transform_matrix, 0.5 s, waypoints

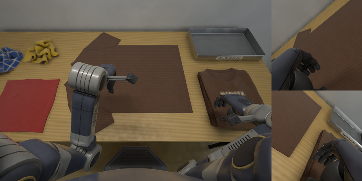R 292 -342 936, 0 0 -100, 100 0 0, 41, tips 15 20 124, 21 75 125, 4 76 125, -12 75 122, -28 77 109. L 391 95 983, 0 0 -100, -100 0 0, 41, tips 15 -20 124, 21 -74 125, 4 -76 125, -12 -75 122, -28 -77 109. Base. Head 0 60. Camera 99 -1 1449, 50 0 -87, 0 -100 0
right matrix: 0.000 1.000 -0.003 0.292 1.000 0.000 0.001 -0.342 0.001 -0.003 -1.000 0.936; gripper: 0.041; thumb: 0.015 0.020 0.124; index: 0.021 0.075 0.125; middle: 0.004 0.076 0.125; ring: -0.012 0.075 0.122; little: -0.028 0.077 0.109
left matrix: -0.002 -1.000 -0.001 0.391 -1.000 0.002 -0.001 0.095 0.001 0.001 -1.000 0.983; gripper: 0.041; thumb: 0.015 -0.020 0.124; index: 0.021 -0.074 0.125; middle: 0.004 -0.076 0.125; ring: -0.012 -0.075 0.122; little: -0.028 -0.077 0.109
base: 0.000 0.000 0.000
head: 0.000 1.050

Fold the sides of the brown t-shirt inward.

right matrix: 0.000 1.000 -0.002 0.342 1.000 0.000 0.002 -0.284 0.002 -0.002 -1.000 0.909; gripper: 0.040; thumb: 0.015 0.019 0.124; index: 0.021 0.074 0.125; middle: 0.004 0.074 0.125; little: -0.028 0.077 0.110
left matrix: 0.000 -1.000 -0.002 0.316 -1.000 0.000 0.003 0.265 -0.003 0.002 -1.000 0.911; gripper: 0.040; index: 0.021 -0.073 0.125; middle: 0.004 -0.074 0.125; little: -0.028 -0.077 0.110
head: -0.001 1.051
